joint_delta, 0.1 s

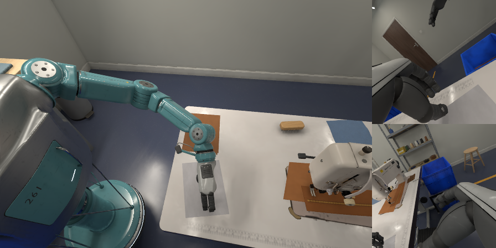R joints 17 24 14 130 52 -74 63, 516 -227 938, 31 84 -46, 91 -39 -11, 96, tips 15 -12 123, 21 106 124, 4 106 125. L joints 64 28 -57 74 102 -48 -55, 596 49 807, 9 -39 -92, -28 88 -40, 25, tips 15 -27 124, 21 -67 125, 4 -67 126. Torso joints 214. Camera 594 -102 1446, -14 57 -81, 98 16 -6

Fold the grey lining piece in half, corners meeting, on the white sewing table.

R500500500500501500500500 L495479511463522479432500t500500500i500500500m500500500
